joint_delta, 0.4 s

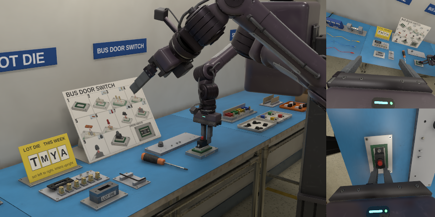R joints 75 49 -111 112 -62 -21 -107, 353 -188 949, 0 1 -100, 97 -23 0, 15. L joints 113 147 -67 132 -83 34 -99, 255 463 1328, 73 -23 -64, -16 -97 16, 110. Torso joints 918. Base. Camera -199 1287 1510, 44 -86 -26, -89 -46 0

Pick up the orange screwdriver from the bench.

R529501527529450523562532 L500500499499500500500500 B500500500
